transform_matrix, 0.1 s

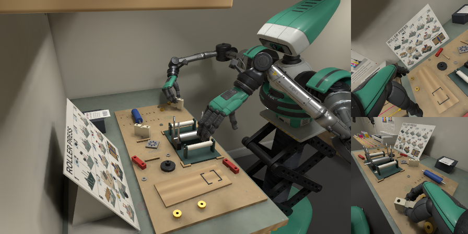R 462 -358 871, -25 44 -86, 87 49 0, 12, tips 14 31 124, 24 58 126, 6 60 125, -10 40 61, -21 39 55. L 558 236 1041, 0 0 -100, -100 0 0, 96, tips 15 12 123, 21 -106 124, 4 -106 125, -12 -107 122, -28 -104 102. Base. Camera 898 767 1415, -31 -82 -47, -94 35 1
right matrix: -0.418 0.874 -0.247 0.462 0.757 0.485 0.437 -0.358 0.502 -0.004 -0.865 0.871; gripper: 0.012; thumb: 0.014 0.031 0.124; index: 0.024 0.058 0.126; middle: 0.006 0.060 0.125; ring: -0.010 0.040 0.061; little: -0.021 0.039 0.055
left matrix: 0.001 -1.000 -0.001 0.558 -1.000 -0.001 0.000 0.236 0.000 0.001 -1.000 1.041; gripper: 0.096; thumb: 0.015 0.012 0.123; index: 0.021 -0.106 0.124; middle: 0.004 -0.106 0.125; ring: -0.012 -0.107 0.122; little: -0.028 -0.104 0.102
base: 0.000 0.000 0.000

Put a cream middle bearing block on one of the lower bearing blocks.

right matrix: -0.367 0.904 -0.219 0.463 0.782 0.428 0.453 -0.315 0.503 -0.005 -0.864 0.902; gripper: 0.001; thumb: 0.018 0.057 0.114; index: 0.021 0.043 0.121; middle: 0.006 0.048 0.120; ring: -0.010 0.040 0.059; little: -0.021 0.039 0.053
left matrix: 0.001 -1.000 -0.001 0.558 -1.000 -0.001 0.000 0.237 0.000 0.001 -1.000 1.041
